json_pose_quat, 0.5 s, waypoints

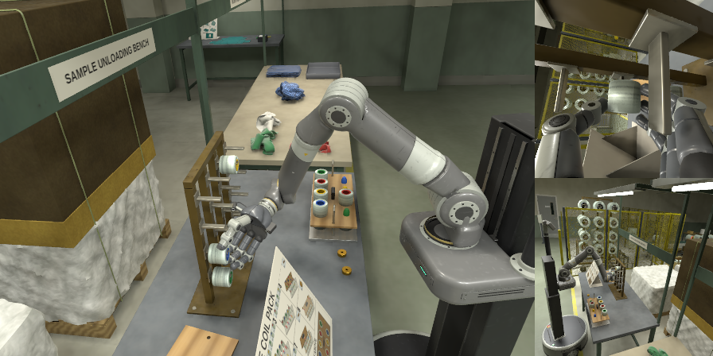R 668 -54 203, 68 70 -22, -6 -25 -97, 51, tips 0 -38 176, 30 35 178, 0 36 178, -30 34 178. Base. Camera 591 766 902, -5 -87 -50, -99 9 -5
{"arm": {"position": [0.668, -0.054, 0.203], "rotation": [0.560, -0.743, 0.244, -0.274], "gripper": 0.051, "thumb": [0.000, -0.038, 0.176], "index": [0.030, 0.035, 0.178], "middle": [0.000, 0.036, 0.178], "ring": [-0.030, 0.034, 0.178]}, "base": [0.000, 0.000, 0.000]}

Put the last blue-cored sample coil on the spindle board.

{"arm": {"position": [0.660, -0.053, 0.211], "rotation": [0.566, -0.749, 0.234, -0.254], "gripper": 0.034, "thumb": [0.000, -0.016, 0.170], "index": [0.030, 0.025, 0.175], "middle": [0.000, 0.023, 0.175], "ring": [-0.030, 0.025, 0.176]}}
